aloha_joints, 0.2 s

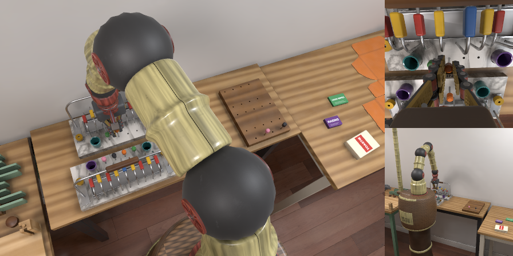R joints -18 31 40 80 0 28 12, 579 178 66, 0 0 -100, 11 -99 0, 13. Torso joints 412. Base. Camera 85 142 1005, 40 -22 -89, -30 -95 10
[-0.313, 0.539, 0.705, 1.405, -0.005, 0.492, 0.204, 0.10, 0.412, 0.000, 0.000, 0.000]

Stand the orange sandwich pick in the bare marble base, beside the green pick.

[-0.310, 0.540, 0.717, 1.408, 0.002, 0.460, 0.195, 0.00, 0.412, 0.000, 0.000, 0.000]
